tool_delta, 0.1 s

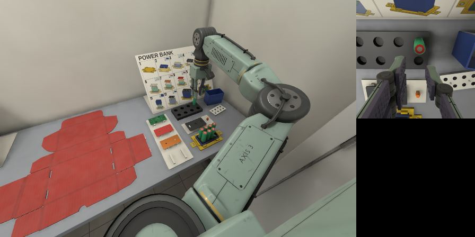R 100 377 551, 0 100 -1, 89 0 46, 26. Base. Head -22 46. Camera 489, 0 72 70, 100 0 0

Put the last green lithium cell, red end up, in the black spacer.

R521506510499501500500 B500500500 E501500
